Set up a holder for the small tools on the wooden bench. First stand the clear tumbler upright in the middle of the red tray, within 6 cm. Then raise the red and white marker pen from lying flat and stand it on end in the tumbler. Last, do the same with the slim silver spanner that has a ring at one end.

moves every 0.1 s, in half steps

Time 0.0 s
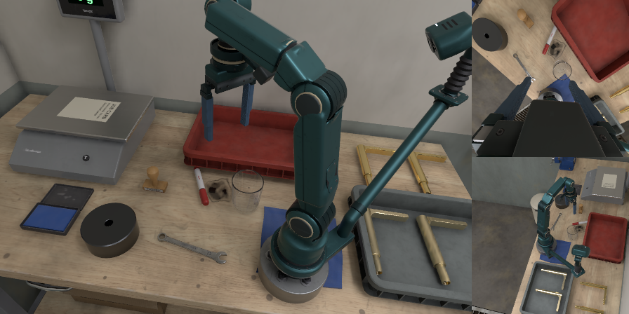C542 R498599375500600500579500561080

R500500500500500500460
R500518502502504500500
R499544504506512499500
R501576506512522498500
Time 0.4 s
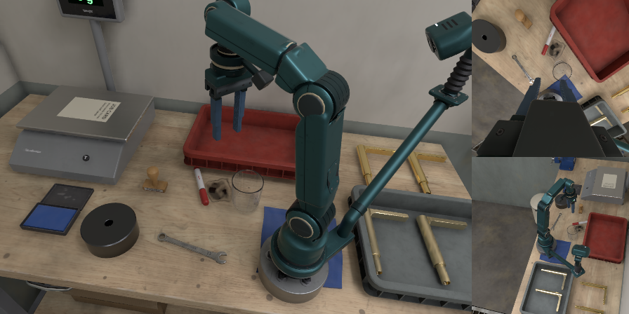C542 R497602375500600501581499558040

R507602505516528499500
R514618499518530500500
R523626491519530502500
R528620486515524503500
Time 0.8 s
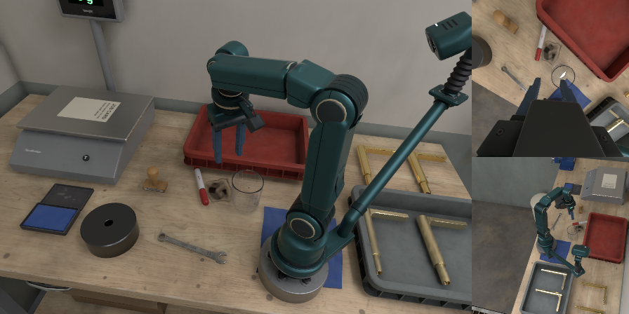C542 R499620375501599511590494544040

R527606484513518504500
R520578488
R513548491
R505522497500502502500
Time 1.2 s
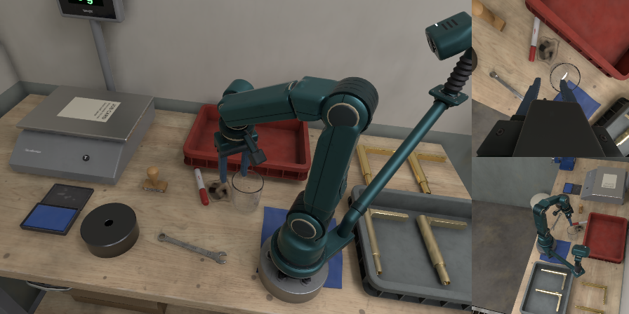C542 R502632374501599515592493538040

hold
hold
R500500498500500500500
hold
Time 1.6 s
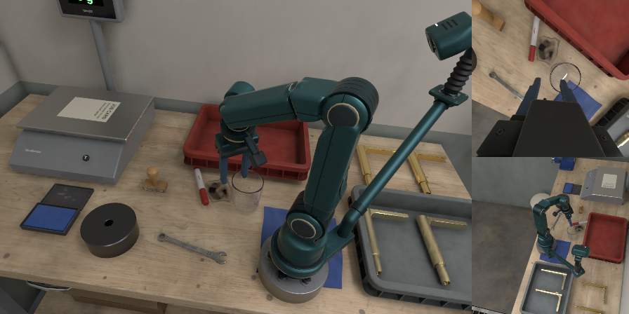C542 R503633374500599515592494538040

hold
R500500500
R500512502
R501534504
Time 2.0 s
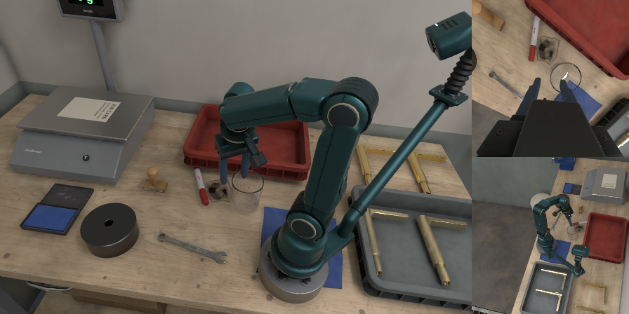C542 R503633374500599515592494538040

R503554505
R504562507
R502558508
R501552506
